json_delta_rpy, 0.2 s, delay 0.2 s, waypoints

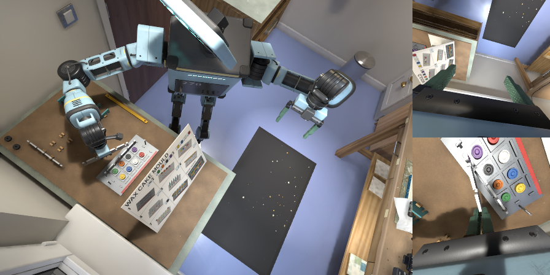R 446 -420 950, 0 0 -100, 84 55 0, 6. L 402 325 1279, 29 -17 -94, 51 86 0, 110. Base. Camera 783 -131 1974, -40 16 -90, -1 98 18

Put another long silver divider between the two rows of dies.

{"right": {"position": {"x": 12.3, "y": 67.4, "z": -5.0}, "rotation": {"roll": -0.1, "pitch": 0.0, "yaw": 17.5}, "grip": 0.00}, "left": {"position": {"x": 0.0, "y": -0.1, "z": -0.5}, "rotation": {"roll": -0.1, "pitch": -0.5, "yaw": 0.0}}, "base": {"forward": -0.2, "left": -0.2, "turn_left": 0.0}}
